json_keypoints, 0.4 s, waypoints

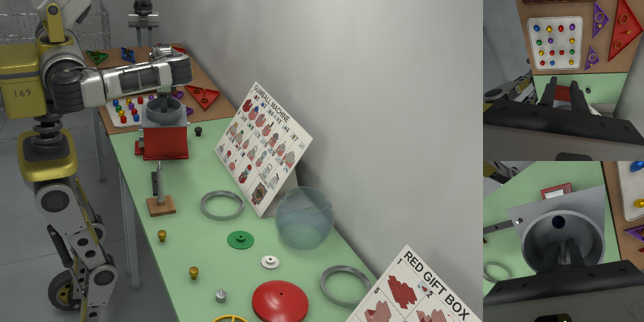R 377 94 162, 0 0 -100, 22 98 0, 20. L 379 363 307, 0 0 -100, 97 -26 0, 26. Base. Camera -31 -1518 1024, 34 77 -54, 92 -38 5
{"right": {"points": [376.7, 94.6, 282.1, 372.4, 74.6, 162.2, 381.3, 114.1, 162.1]}, "left": {"points": [378.8, 363.1, 426.6, 401.3, 356.9, 306.7, 356.7, 368.7, 306.6]}, "base": [0.0, 0.0, 0.000]}

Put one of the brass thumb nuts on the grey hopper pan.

{"right": {"points": [377.8, 94.0, 285.6, 373.3, 74.1, 165.7, 382.2, 113.6, 165.6]}, "base": [-0.1, 0.0, 0.000]}
